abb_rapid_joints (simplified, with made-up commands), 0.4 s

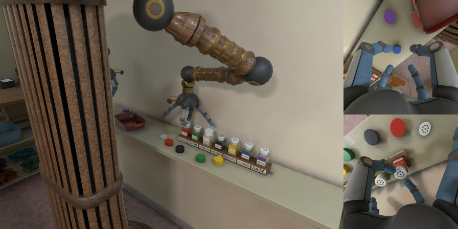R joints 41 64 -113 114 56 -81 62, 508 -78 975, 0 0 -100, 95 31 0, 41, tips 0 -31 163, 145 0 158, 0 30 163, -145 0 159. L joints -75 -55 81 115 55 -97 100, 440 560 1036, 1 0 -100, 0 -100 0, 75, tips 0 47 179, 47 0 179, 0 -47 179, -47 0 179. Torso joints 574. Base. Camera -485 -783 1531, 71 59 -39, 64 -77 1
T_ROB_R: MoveAbsJ [41.3,64.1,-113.2,113.8,56.4,-81.2,62.5], v10, fine, tool0;
T_ROB_R: g_MoveTo 41.2;
T_ROB_R: Set_thumb [0.0,-30.9,163.2];
T_ROB_R: Set_index [145.2,-0.2,157.9];
T_ROB_R: Set_middle [-0.3,29.8,162.7];
T_ROB_R: Set_ring [-144.5,0.3,158.8];
T_ROB_L: MoveAbsJ [-74.7,-54.8,81.1,115.4,54.5,-97.2,100.4], v10, fine, tool0;
T_ROB_L: g_MoveTo 74.8;
T_ROB_L: Set_thumb [0.0,47.1,179.1];
T_ROB_L: Set_index [47.1,0.0,179.1];
T_ROB_L: Set_middle [0.0,-47.3,179.1];
T_ROB_L: Set_ring [-47.1,0.0,179.1];
Set_torso [574.4];
Set_base [0.0,0.0,0.0];

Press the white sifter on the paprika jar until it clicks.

T_ROB_R: MoveAbsJ [41.4,63.8,-113.6,113.3,55.9,-80.8,62.2], v20, fine, tool0;
T_ROB_R: g_MoveTo 40.8;
T_ROB_R: Set_thumb [0.0,-31.0,162.9];
T_ROB_R: Set_index [145.5,-0.3,157.6];
T_ROB_R: Set_middle [-0.2,29.7,162.9];
T_ROB_R: Set_ring [-146.3,0.3,157.1];
T_ROB_L: Set_thumb [0.0,47.2,179.1];
T_ROB_L: Set_index [47.2,0.0,179.0];
T_ROB_L: Set_middle [0.0,-47.4,179.1];
T_ROB_L: Set_ring [-47.2,0.0,179.0];
Set_base [0.0,-0.1,0.0];
